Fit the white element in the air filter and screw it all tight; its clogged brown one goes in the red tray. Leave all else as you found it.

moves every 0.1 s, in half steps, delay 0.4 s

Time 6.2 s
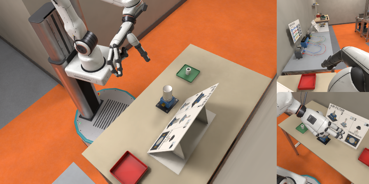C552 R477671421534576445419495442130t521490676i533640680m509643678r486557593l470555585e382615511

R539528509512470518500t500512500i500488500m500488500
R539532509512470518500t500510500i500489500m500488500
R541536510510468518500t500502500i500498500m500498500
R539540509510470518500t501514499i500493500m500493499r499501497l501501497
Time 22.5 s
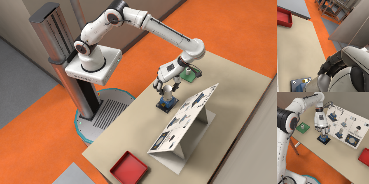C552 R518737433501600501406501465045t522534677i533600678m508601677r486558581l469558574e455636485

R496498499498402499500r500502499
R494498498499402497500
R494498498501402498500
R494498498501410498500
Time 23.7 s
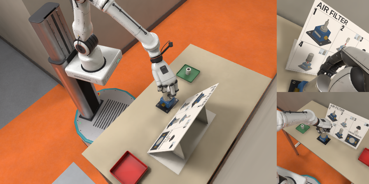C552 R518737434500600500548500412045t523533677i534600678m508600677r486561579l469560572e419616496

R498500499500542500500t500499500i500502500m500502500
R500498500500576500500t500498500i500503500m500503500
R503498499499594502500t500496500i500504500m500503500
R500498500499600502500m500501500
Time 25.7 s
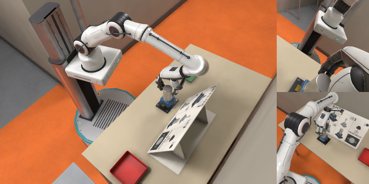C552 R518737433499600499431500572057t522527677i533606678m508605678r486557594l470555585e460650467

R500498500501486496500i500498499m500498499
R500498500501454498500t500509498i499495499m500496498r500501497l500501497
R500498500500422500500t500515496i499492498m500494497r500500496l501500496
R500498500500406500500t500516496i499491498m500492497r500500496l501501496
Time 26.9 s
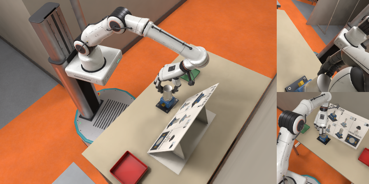C552 R518737433501600501400501504044t521534676i534599678m509600678r486557585l470557577e460642479

R497498501500394500500r499502498l500501498
R496498499498398499500
R496498499499400497500
R496498499501402498500r500502499
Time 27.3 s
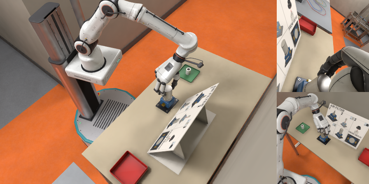C552 R518737434500600501429500430044t521533676i534599678m509600678r486558581l469558574e447628490

R496498499501402498500
R496498499501412498500
R494494501501446496500
R496492499501482496500
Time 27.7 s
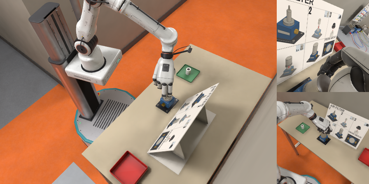C552 R518737434499600500498500400044t521533676i534599678m509599678r486560580l469559572e428619495

R497492501
R498496499500500500500
hold
hold
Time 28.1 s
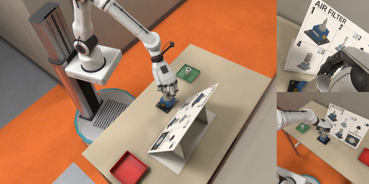C552 R518736434499600500548500412044t521533676i534599678m509599678r486561579l469559572e419616496

R497472501500510500500t502519496i499491498m500492498
R499446502500518500500t502521495i499490497
R499428502500526500500m500491497
R497430501500534500500t502521495
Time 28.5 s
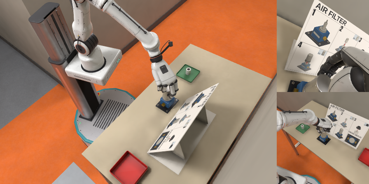C552 R518736433500600500548500412044t521533676i534599678m509599678r486561579l469559572e419616496

R489434495500538500500
R475446491499536502500
R455466485499536502500
R440486482502538501500
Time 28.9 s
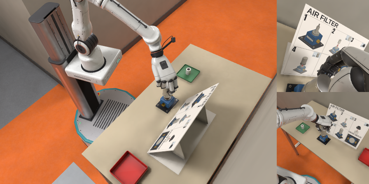C552 R517727434500600500537500407044t522534676i534599678m509600678r486561579l469559572e416615498

R432496479502538501500
R431498478501538503500
R432500479499538502500
R433502478499538502500
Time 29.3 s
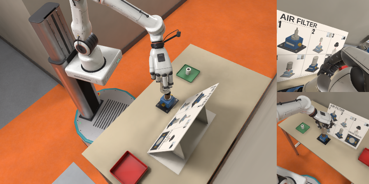C552 R512716432501600499510499401044t522534676i534599678m509599678r486561579l469559572e414615499

R435508479501536503500
R437518480499538504500
R447534482498538503500
R460548488499536502500
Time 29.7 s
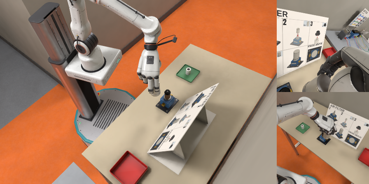C552 R498716427501600500482500402044t522534676i534599678m509599678r486561579l469559572e411614500

R474560492501538503500
R485566497501538503500
R494568498499536502500
R497566501499536502500
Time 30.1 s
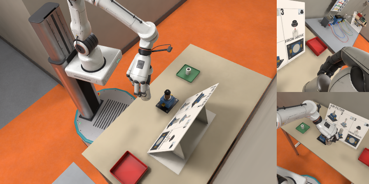C552 R486720423501600500456500410044t522534676i534599678m509599678r486561579l469559572e412614499

R497566501500536500500
R498564499500532500500
R497554501500520500500t503521495
R499540502
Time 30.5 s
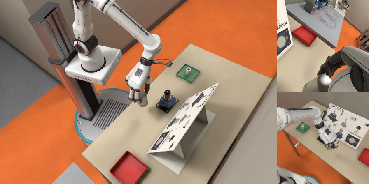C552 R482736422500600500430500428044t522534676i534599678m509599678r486561579l469559572e426619490

R497530501
R497522501
R497510501
hold
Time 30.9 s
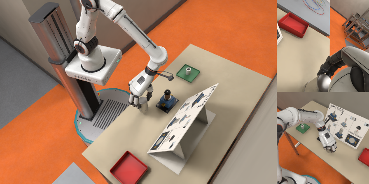C552 R482748422500600500418500443044t522534676i534599678m509599678r486561579l469559572e434623485

hold
hold
Rt501511498i499495499m500496499
Rt501500500i500499500m500499500
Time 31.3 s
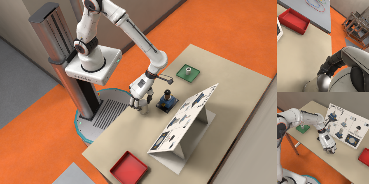C552 R482753422500600500418500443044t523534676i534599678m509599678r486561579l469559572e437624484

R497498501500502500500t500499500i500501500m500501500
Rt500499500i500502500m500502500
Rt500499500i500502500m500502500
R500492500500504500500t500498500i500503500m500503500
R500468500500516500500t499494500i500505500m500505500r500498505l501498504
R499444502500528500500t498503500i499497500m500497500r500496514l501496513
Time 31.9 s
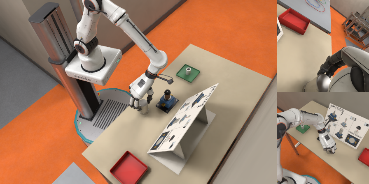C552 R482753422500600500417500444047t523532677i534600678m509600678r486561579l469559572e437624484

R502428501500534500500t499506500i499494500m500495500
R506426502500536500500t499506500i499490500m500494500r500499508
R522432507500538500500t500505500i500495500m500495500
R539444514502540501500t500504500i500496500m500495500
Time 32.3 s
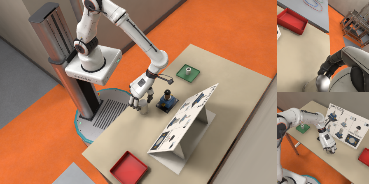C552 R482751422500600500414500448053t523529677i534604678m509604678r486560581l469559573e437624484

R557466519502538501500t500504500
R568486521502538501500t500504499i500497500m500498499r500500499l501500499
R569496522500538500500t500501500i501500500m500499500r500499500
R569500522501536498500i500501500
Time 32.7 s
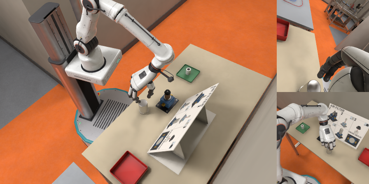C552 R485734423500600499403500476039t521536677i533595678m509597678r486557594l470555585e438625483

R570500525501536498500i500501500r500500501
R573502524501538498500
R569508522499538497500
R559514520499536497500
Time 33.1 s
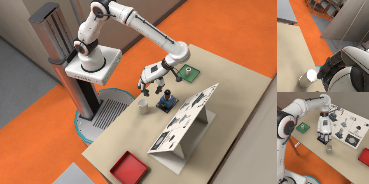C552 R500730427499600499400499505033t521539676i534593678m509594678r486557593l470555584e450634477

R534510513499524497500
R512506503502514497500
R500500500501530496500
R498500499499556497500
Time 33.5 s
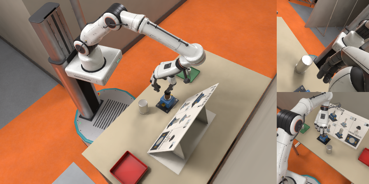C552 R513731432499600500404499529034t521539677i534594678m509594678r486557594l470555584e458644474

R498498499501570498500
R498502499501570498500
R497514498501558498500
R497526501501546498500
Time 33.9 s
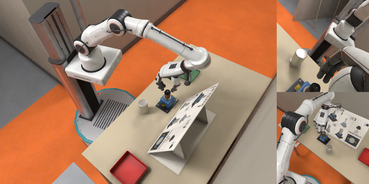C552 R518733433499600500412499548034t521539677i534594678m509594678r486557594l470555584e461649471

R497528501499536497500
R497526501499532497500
R497514501501520496500
R497504501
